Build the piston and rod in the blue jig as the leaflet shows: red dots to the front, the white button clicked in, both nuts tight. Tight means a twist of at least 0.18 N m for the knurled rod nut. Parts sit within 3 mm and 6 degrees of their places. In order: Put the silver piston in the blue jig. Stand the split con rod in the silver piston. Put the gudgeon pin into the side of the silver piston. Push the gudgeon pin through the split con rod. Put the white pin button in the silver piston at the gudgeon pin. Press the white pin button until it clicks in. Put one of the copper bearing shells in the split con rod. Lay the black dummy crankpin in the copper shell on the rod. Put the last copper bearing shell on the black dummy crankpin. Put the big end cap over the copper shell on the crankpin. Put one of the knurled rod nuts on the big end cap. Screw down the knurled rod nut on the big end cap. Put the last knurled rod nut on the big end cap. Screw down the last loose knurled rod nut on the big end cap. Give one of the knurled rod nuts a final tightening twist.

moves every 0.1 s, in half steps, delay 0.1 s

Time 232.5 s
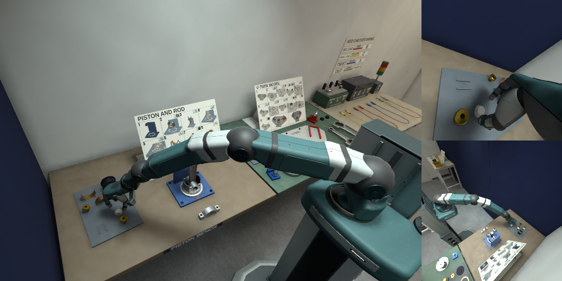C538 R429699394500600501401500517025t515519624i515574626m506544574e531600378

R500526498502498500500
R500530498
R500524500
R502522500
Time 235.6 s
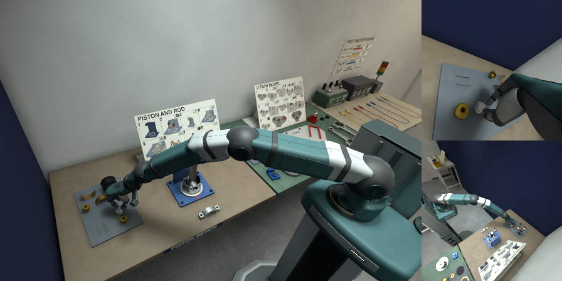C538 R433699398500600502402499519000t516536623i516556624m506544566e533594381

R559494565500512500500t499499502i499501502
R551496558500510500500t499500502m500500506
R537510541500508498500t500504500i501495500
R520524524t500506500i501494500
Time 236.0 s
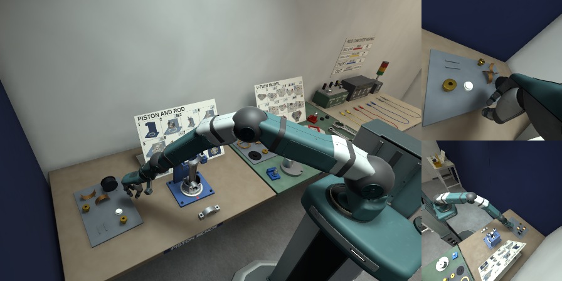C538 R444698411499600502404499527000t515535625i516557626m506544574e536586387

R509530511t500506500i501495500
R504526504t500505500
R500514502t500503499i500495499
R500506500t501507497i501491497m500500498
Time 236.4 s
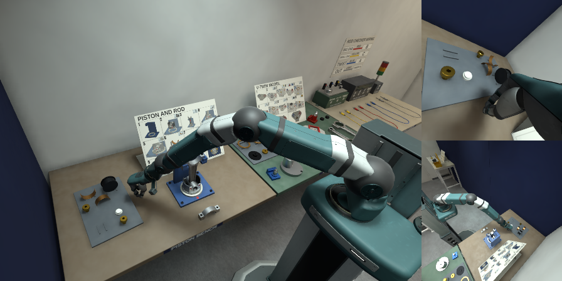C538 R446703413500600502404500528000t515540625i517553626m506543574e535590387

Rt501511496i502488496m500500497
Ri502488496m500500497
R498498498500502502500i502489496m500500497
R491486489494506504500t501503498i501498499m500500499
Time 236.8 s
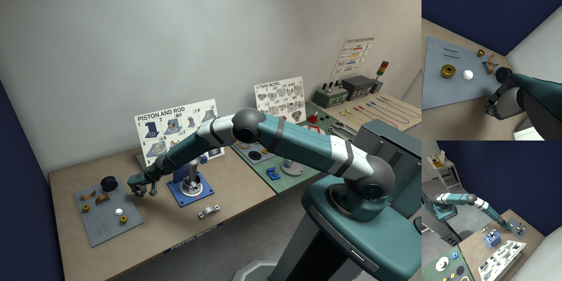C538 R446704412500600502404500528000t515540624i517550625m506544571e535590387

R480472476490512505500t500489500i498515502m500500502
R469462465483516507500t500480500i498522500m500500504
R461460457479520508500t500481501i498522500
R457464456479522510500t500488500i499512499
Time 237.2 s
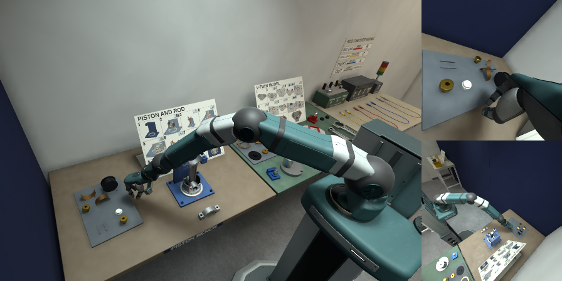C538 R441698407496600493407499537013t515527624i516566626m506543573e535588384

R459474457479522510500
R465490459479520508500
R473504466481518507500
R483522481490510505500
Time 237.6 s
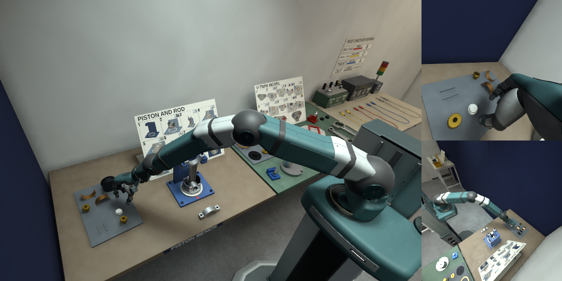C538 R432693398487597479414500551025t515520624i515574626m506544574e533590380

R494536494
R500526500
hold
hold
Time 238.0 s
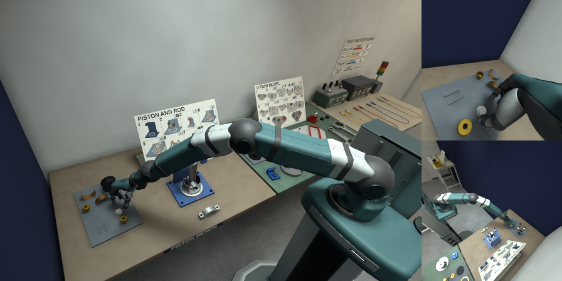C538 R431699396485596477416500554025t515519624i515574626m506544574e532594380

hold
R498502500504496498500
R496506498508488497500
R496508496513482493500
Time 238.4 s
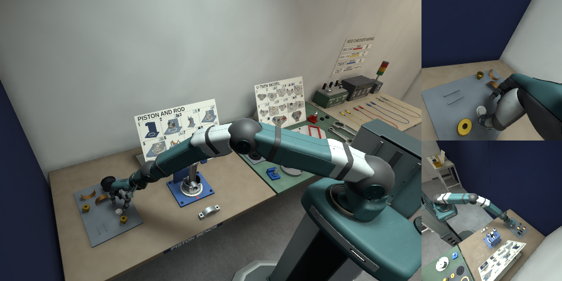C538 R431699396486597478414499552025t515519624i515574626m506544574e532595380

R496510496515480493500
R496510498513482493500
R496510498510484495500
R496516496508488497500
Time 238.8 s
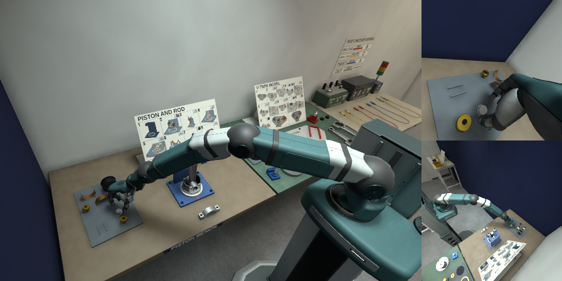C538 R430701396494599486408500540025t515519624i515574626m506544574e532599380

R496524496504492498500
R498526496
R498520498
R500512498500500500500
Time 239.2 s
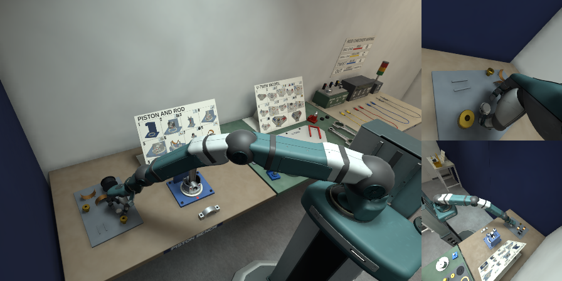C538 R430706395496599489406500535025t515519624i515574626m506544574e531605379

hold
hold
Rt500505500i500494500
hold
Rt500505500i500494500
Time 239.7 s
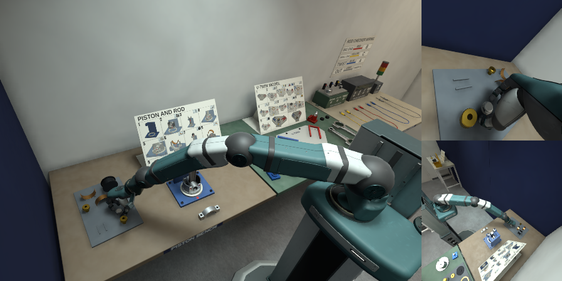C538 R430707395496599489406500535021t515522624i515571626m506544574e531605379

Rt500504500i500494500
Rt500504500i500494500
Rt500504500i500494500
Rt500500499i500498499
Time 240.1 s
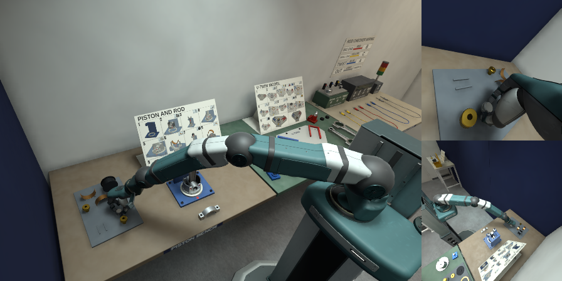C538 R430707395496599489406500535013t515526624i515565626m506544574e531605379

Rt500504499i501494498m500500499
Rt501508498i502491497m500500497
Rt501511497i502490497
Rt501511498m500500497
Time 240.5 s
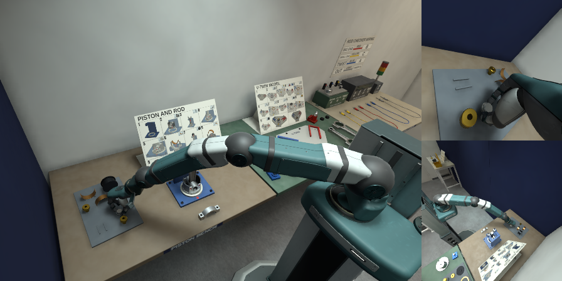C538 R430707395496599489406500535012t515526624i516563625m506544572e531605379

Rt501510498i501492498m500500497
Rt500505499i500495499m500500497
Rm500500497
hold
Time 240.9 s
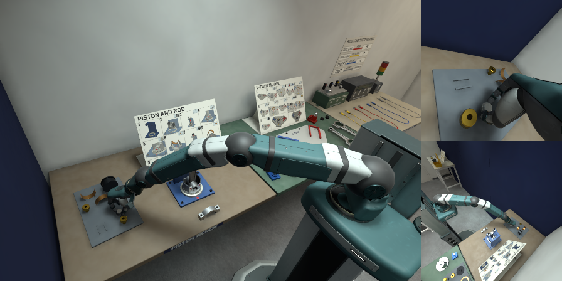C538 R430707395496599489406500535011t515527624i516563625m506544568e531605379

hold
hold
R500488500
R502472502
R509460513500502500500t501506499i501494498
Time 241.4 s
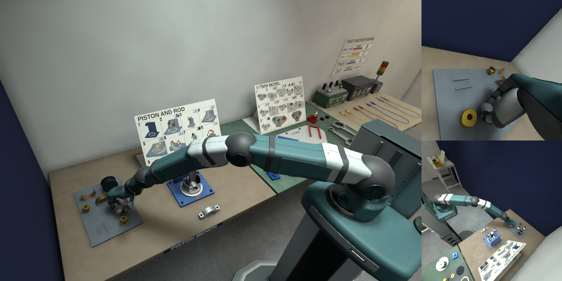C538 R430705395496599489406500535009t515529624i516561625m507544567e532602379

R524462526500504500500
R542474548500508500500t500504499i500496499m500500499
R557488563500512500500t499500501i499502502m500500507
R559492565498514500500t499500502i499502502
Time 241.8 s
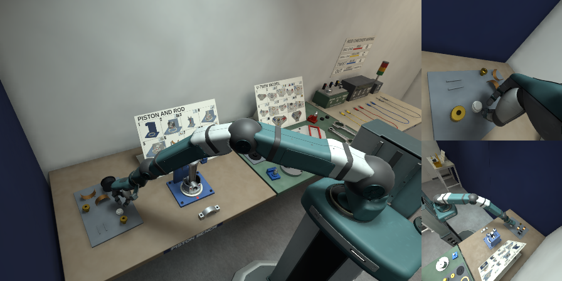C538 R436699402495599490408499539000t516534623i516555623m507544567e534590383

R552494556500512500500i500500502
R535508539500508498500t500503501i500496501
R518524522500504498500t500506500i501495500
R507530513t500506500i501494499
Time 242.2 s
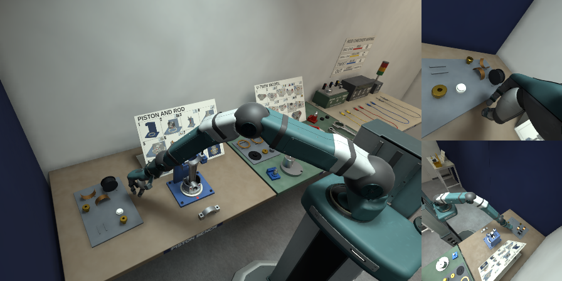C538 R445699412494599489411500546000t515535625i516556626m507544574e536587388

R504528504t500506500
R502516500t500503500
Rt501505498i501494498
Rt501509497i502490497m500500497
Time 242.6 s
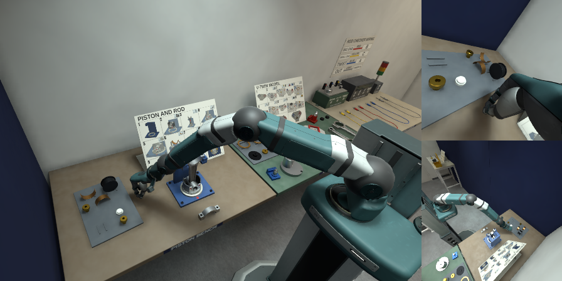C538 R446704413494599490411500546000t515540625i517552626m507544574e535590388

Rt501511496i502488496
R498498498
R483490483498500502500t501503498i500498499
R469480465496498502500t500489500i498513501m500500502
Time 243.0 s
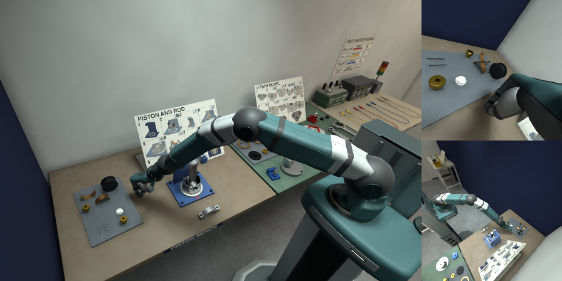C538 R445703412494599489411500546000t515540625i517550625m507544571e535590388

R454468450496498502500t500481500i498518500m500500503
R447462442494496502500t500481500i499517499
R447466442494496504500t500488500i499515500
R454478446i499509500
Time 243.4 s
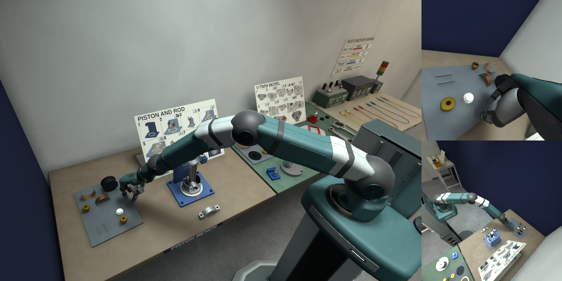C538 R436697402493599486410500544019t515522624i516567625m507544574e533591382

R472506468
R489530487498500500500i500502500
R498526498
R500510500
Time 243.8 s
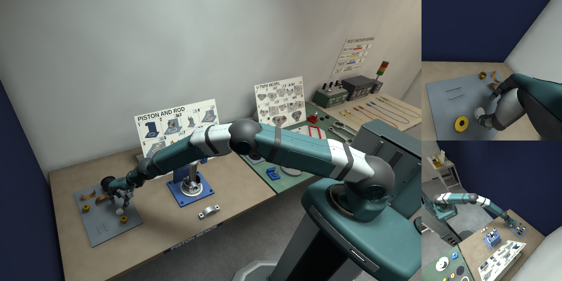C538 R431699396493598484410501544025t515519624i515574625m507544574e532597380

hold
hold
R500514498502498500500
R500528496504496500500
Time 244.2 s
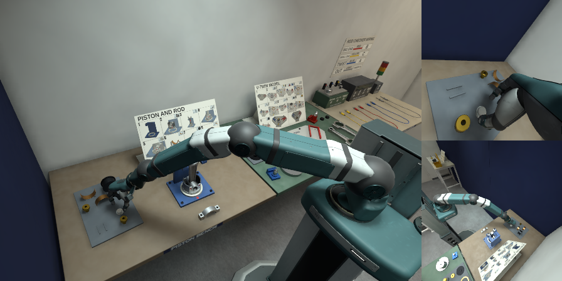C538 R431699396492598484410500544025t515519624i515574626m507544574e532597380

R500534494
R498528496
R498522498500500500500
R498516498
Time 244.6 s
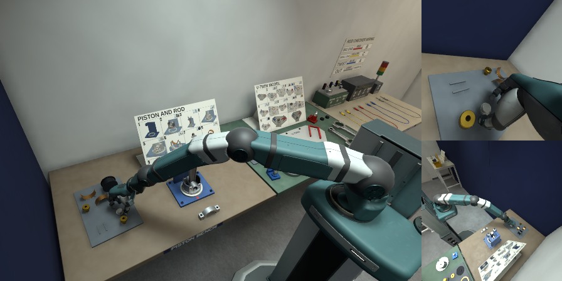C538 R430706395493599485409500542025t515519624i515574626m507544574e532603380

hold
R500504500
hold
hold
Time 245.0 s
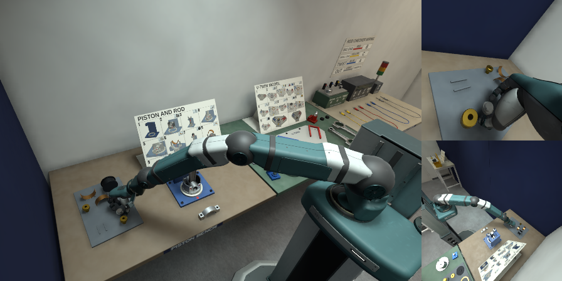C538 R430707395493599485409500542025t515519624i515574626m507544574e532604379

Rt500506500i500494500
hold
Ri500494500
Rt500506500i500494500
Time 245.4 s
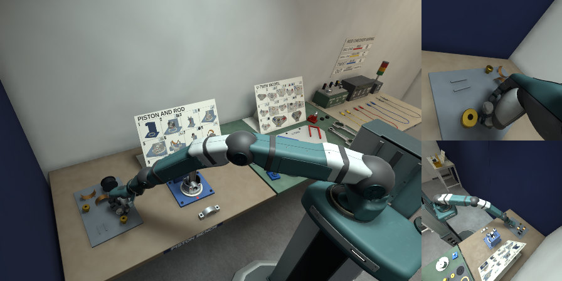C538 R430707395493599485409500542020t515522625i515569626m507544574e532604379

Ri500494500
Rt500506500i500494500
Rt500506500i500494500
Rt500503499i500498499
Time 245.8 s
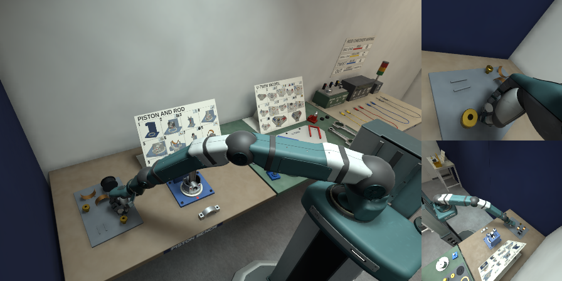C538 R430707395493599485409500542014t515524625i515563626m507544574e532604379

Rt500507498i501495498
Rt500511497i501491497m500500497
Rt501513497i502489497
Rm500500497
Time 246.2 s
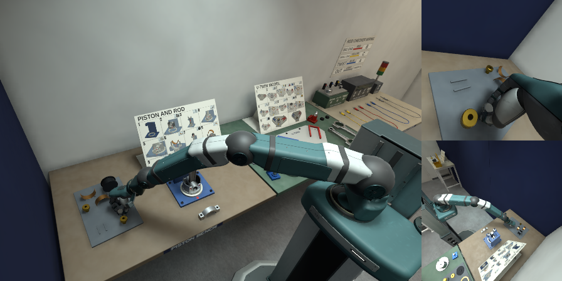C538 R430707395493599485409500542013t515525624i515562625m507544572e532604379

Rm500500497
Rm500500497
Rm500500497
hold
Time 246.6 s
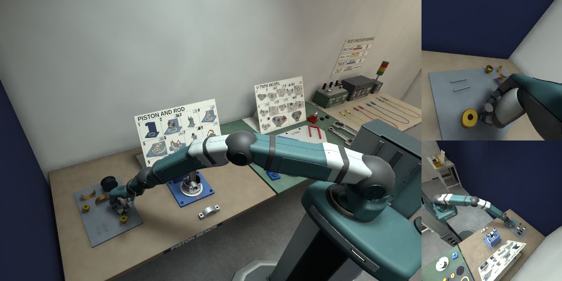C538 R430707395493599485409500542013t515525624i516561625m507544567e532604379

Rm500500497
R502504500
R507504507m500500497
R513504511502500500500
R517504513
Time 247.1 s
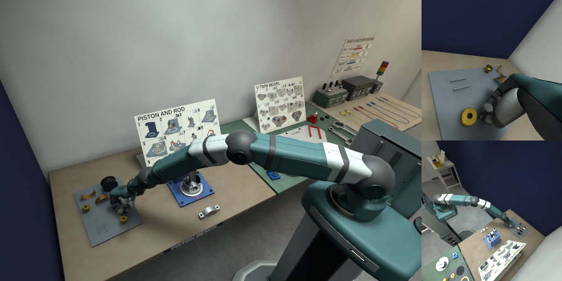C538 R431707396493599485409500542012t516526624i516562626m507544564e532603380

R519504516502500500500m500501498
R517504515
R513504513
R509504507
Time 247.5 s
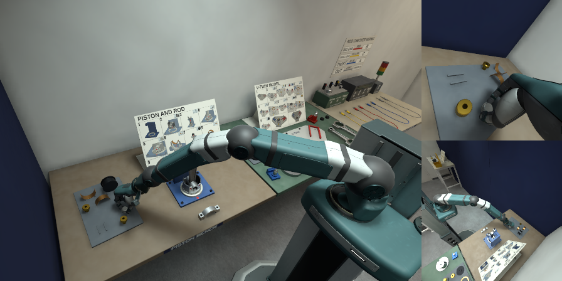C538 R434707399492599486409499542013t516526624i516562626m507545562e532600381

R506504502500500500500
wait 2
Rt500506499i501494498
Rt499500500i500499500
Rt500498500i500502500
Rt500495500i500504500
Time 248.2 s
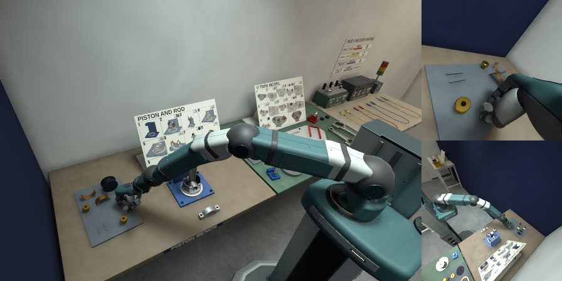C538 R435707399492599486409499542014t516525624i516564626m507545562e532599382

Rt500490500i500512499m500500502
Rt499489500i500512499m500499506
Rt498489500i499507500
Rt498492500i499501500m499500506
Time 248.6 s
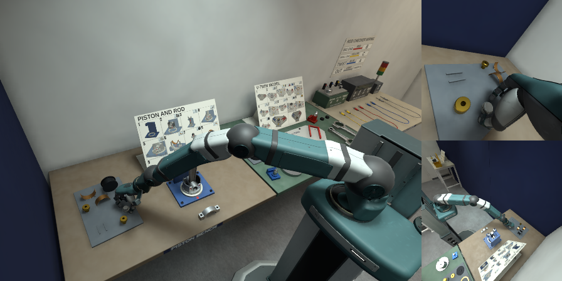C538 R435707399492599486409499542028t516517624i516576625m507544567e532599382

Rt498494500m499500506
Ri500499500
Rm500499503
Rt499498500
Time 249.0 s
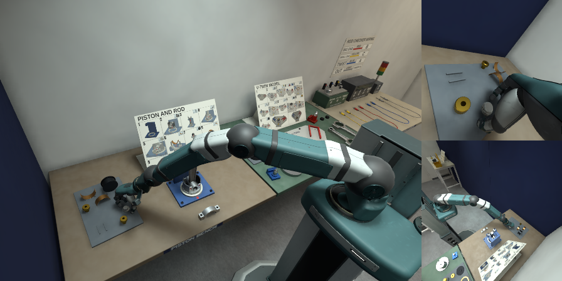C538 R435707399492599486409499542031t515514624i515575625m506543574e532599382

Rt499499501m500500501
Rt499500501
hold
R500490500t499501500
R500464500t499501500
R504446502498506504500t500503500
R512452505491516511500t501505500
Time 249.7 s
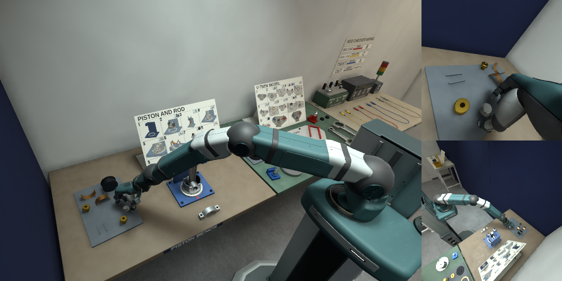C538 R435702399492599486410499543030t514515625i515575625m506543574e533593382

R516470505487522517500
R515484507484524519500
R515492507482524519500
R515496507482524521500
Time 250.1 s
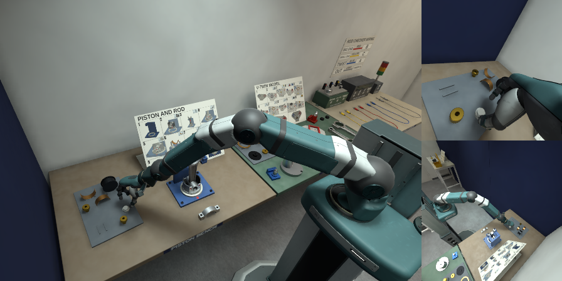C538 R437696400477595479418493557025t515519625i515575625m506543574e535586383

R514496505482524521500
R512498505480522520500
R512500505480522520500
R512504505480522522500
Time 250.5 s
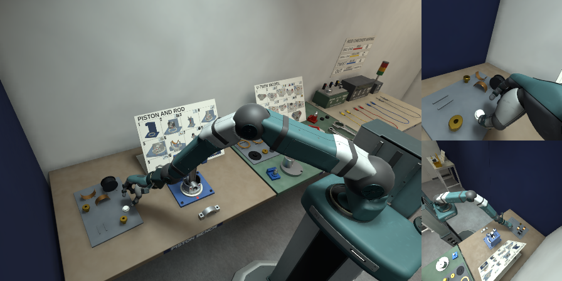C538 R440695401459587472430490571025t515519625i515575625m506543574e535584384

R512504505480520522500
R510504505478520520500
R510504505478520520500
R512506505478518522500
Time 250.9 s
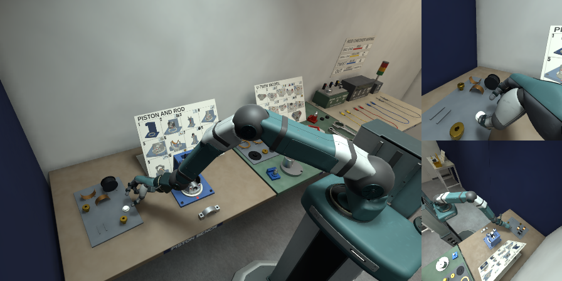C538 R441695402442574467443492582025t515519625i515575625m506543574e535587385

R512510505478518522500
R510514505478516520500
R508524503483512515500
R504540502491506507500
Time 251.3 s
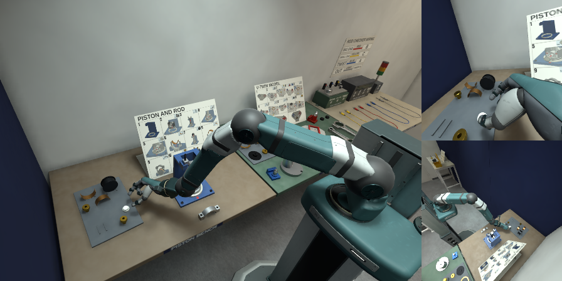C538 R443697403428559464455498589025t515519625i515575625m506543574e534592385

R502538500
R500520500
hold
hold
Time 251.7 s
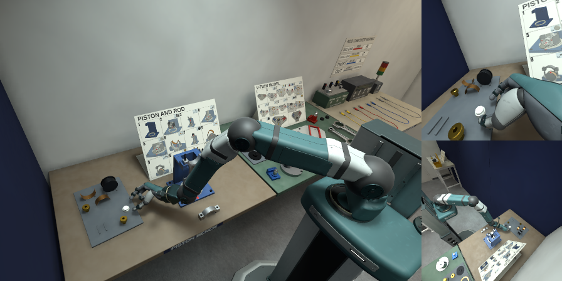C538 R443703403426557464456499590025t515519625i515575625m506543574e534597386

hold
R488508497500500502500
R477514490500498502500
R475516488498498502500
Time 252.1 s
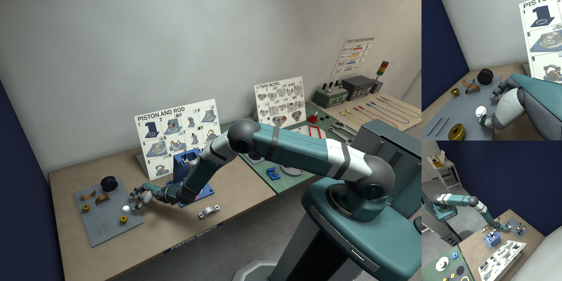C538 R441704402426556463455499589025t515519625i515575625m506543574e533600385

R477514490
R483512491
R487510493500498500500
hold
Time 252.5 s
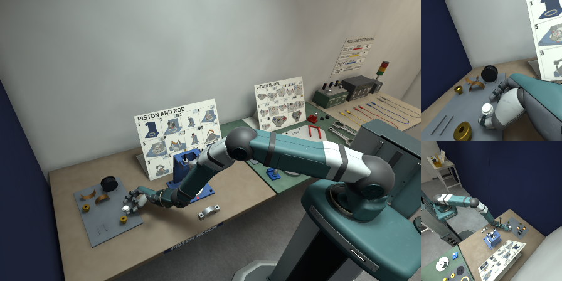C538 R436707400426555462454500589025t515519625i515575625m506543574e533604384

hold
hold
R500500500
Rt500505500i500495500
hold
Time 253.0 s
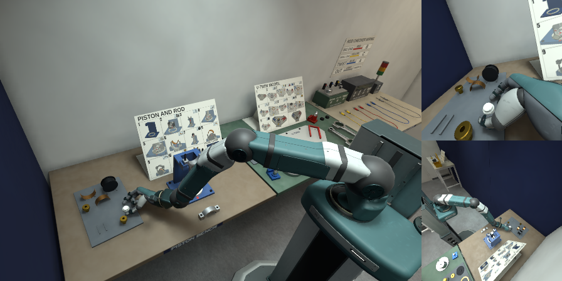C538 R436707400426555462454500589024t515520625i515574625m506543574e533605384

Rt500505500i500495500
Rt500505500i500495500
Rt500505500i500495500
Rt500505500i500495500
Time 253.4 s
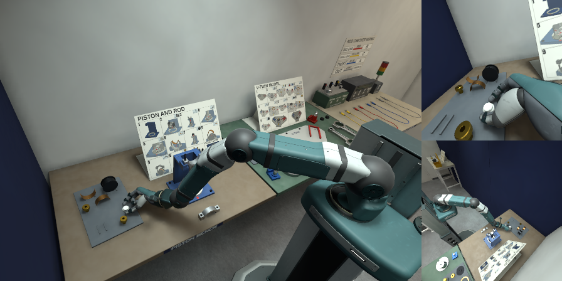C538 R436707400426555462454500589014t515527625i515567625m506543574e533605384

Rt500505500i500495500
Rt500501500i500499500
Rt500505498i500495498m500500499
Rt500508498i501492498m500500497
Rt500508498
Rt500508498m500500497
Rt500506498m500500497
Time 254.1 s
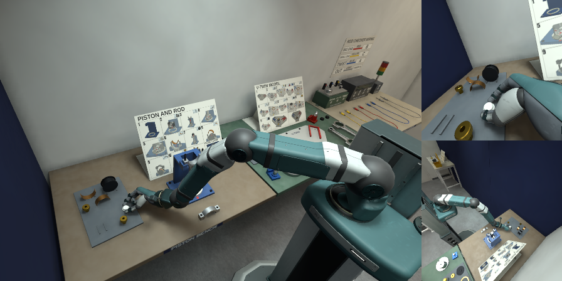C538 R436707400426555462454500589009t516530624i516564625m506544570e533605384

Rt500505499i500496499m500500497
Rm500500497
Rt500506499i501495499m500500497
Rt500507498i501494498m500500497
R500498500t500509498i501492498
R500484500t500509497i501491497m500501498
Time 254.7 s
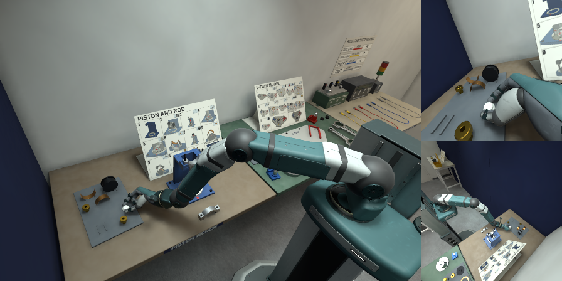C538 R436707400426555462454500589009t516530624i516564625m506544566e533605384

R502468500t500508498i501492498m500501498
R514454497510496499500m500501498
R529454494520490498500t500506499i500494499
R539464493528488498500t500505499i500495499
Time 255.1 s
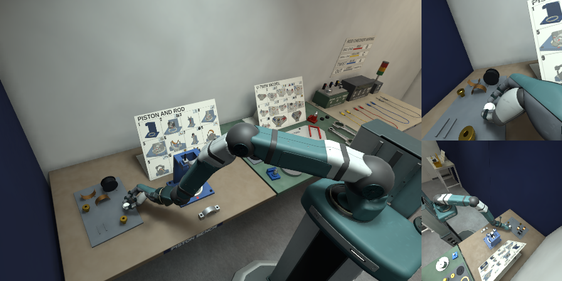C538 R438700400427558463452496588008t515531624i516563625m506545563e533595384

R543476491532486499500i500494498m500500501
R541482489536484497500t501507498i501493498
R539486489536484497500t501508498i501492498m501500500
R537488489534484497500t501509497i501491497m500500499
